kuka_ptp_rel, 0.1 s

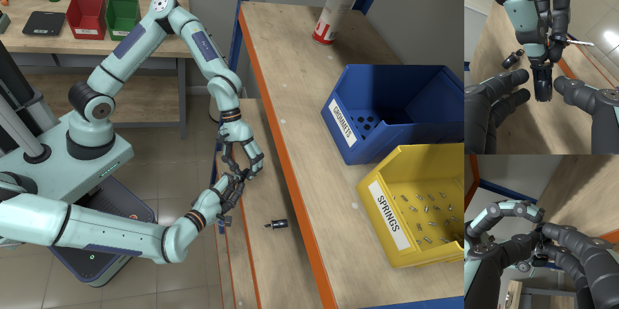R joints -25 56 -1 81 69 59 19, 642 302 104, 4 98 -20, 29 -20 -94, 0, tips 0 -12 176, 15 10 178, -15 9 177. L joints 82 35 89 110 -67 44 15, 640 357 99, 62 -28 -73, -78 -14 -61, 33, tips 0 28 176, 15 -27 178, -15 -28 178. Torso joints 447. Camera 779 -73 810, -24 52 -82, 80 59 14

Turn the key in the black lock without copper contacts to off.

R: PTP_REL {A1 -0.59, A2 0.01, A3 -0.89, A4 -0.04, A5 0.33, A6 0.50, A7 7.55}
L: PTP_REL {A1 0.09, A2 0.02, A3 0.06, A4 0.01, A5 0.03, A6 0.00, A7 -0.05}
L: GRIP(36.5)
